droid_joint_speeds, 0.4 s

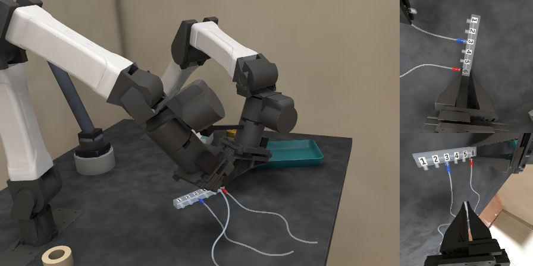R joints 8 -4 127 26 73 49, 378 -172 75, 45 36 -82, 45 70 56, 5. L joints 38 50 60 73 69 88, 358 -67 31, -26 -26 -93, -76 65 3, 17. Camera 593 -820 447, -32 88 -36, 95 31 -7

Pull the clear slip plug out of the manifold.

[-0.01, -0.04, -0.56, 0.56, -0.17, -0.12, 1.00, -0.01, 0.01, 0.07, -0.17, -0.04, 0.06, 0.63]
